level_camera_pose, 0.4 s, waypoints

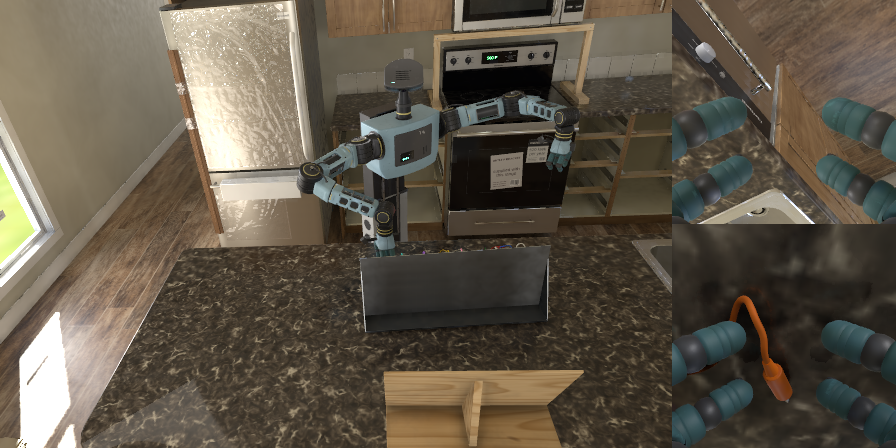R 91 1139 1480, -3 100 -1, -18 0 98, 36, tips 19 -26 110, 19 26 110, -19 26 110, -19 -26 110. L 802 927 1724, -1 100 0, 63 0 78, 35, tips 19 26 110, 19 -26 110, -19 -25 110, -19 26 111. Base. Camera 1146, -5 54 84, 100 8 0
R523785620497600499482500598036t500500500i500500500m500500500r500500500 L700732681499600500563500578035t500500500i500500500m500500500r500500500 B500500500

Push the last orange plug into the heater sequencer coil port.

R517769619497600499482500598036 Lt500500501i500501500m500499500
